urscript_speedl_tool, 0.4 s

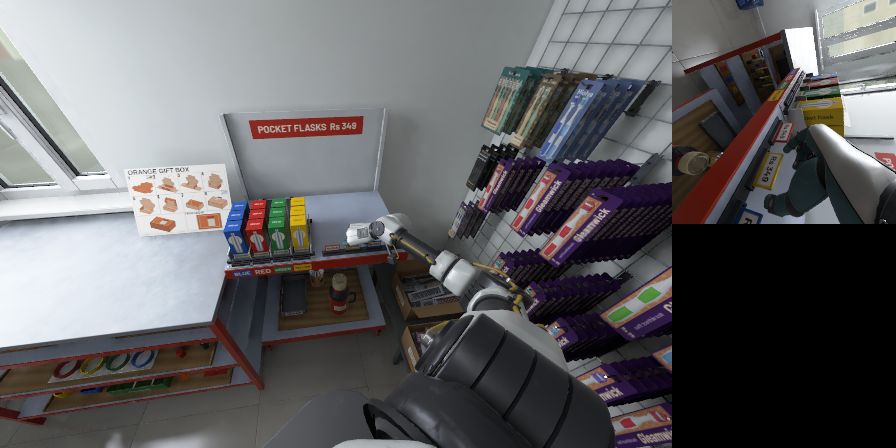R 69 620 615, -8 80 59, -99 0 -14, 43, tips 15 6 125, 15 86 126, 6 43 74, -10 41 66, -21 39 59. Base. Head -40 40. Camera 674, 0 65 76, 100 0 0

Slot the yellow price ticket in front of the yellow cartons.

speedl(in_tool([0.021, 0.001, 0.026, 0.00, 0.00, 0.00]), a=5)
rq_move(157)
set_thumb([0.000, 0.006, 0.000])
set_index([0.000, -0.008, 0.000])
set_middle([0.000, 0.000, 0.000])
set_ring([0.000, 0.000, 0.000])
set_little([0.000, 0.000, 0.000])
set_base([0.000, 0.000, 0.000])
set_head([0.00, 0.00])
